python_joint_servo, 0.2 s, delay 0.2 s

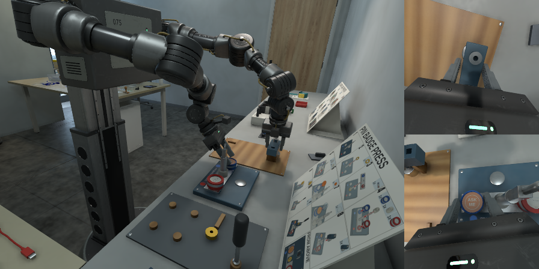R joints 80 -12 -120 91 -66 -49 5, 507 63 63, 61 11 -78, 17 -99 0, 56. L joints 85 7 -126 47 -69 10 44, 640 266 61, 0 26 -97, 100 -1 0, 48. Torso joints 813. Base. Camera 724 -625 451, -40 83 -38, 89 45 3
right.servo_j([1.395, -0.208, -2.088, 1.586, -1.144, -0.850, 0.082])
right.gripper.move(0.056)
left.servo_j([1.479, 0.121, -2.206, 0.824, -1.201, 0.167, 0.776])
left.gripper.move(0.048)
torso.move(0.813)
base.move(0.000, 0.000, 0.000)

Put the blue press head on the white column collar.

right.servo_j([1.411, -0.204, -2.071, 1.628, -1.178, -0.844, 0.105])
right.gripper.move(0.063)
left.servo_j([1.510, 0.138, -2.189, 0.869, -1.224, 0.158, 0.788])
left.gripper.move(0.001)
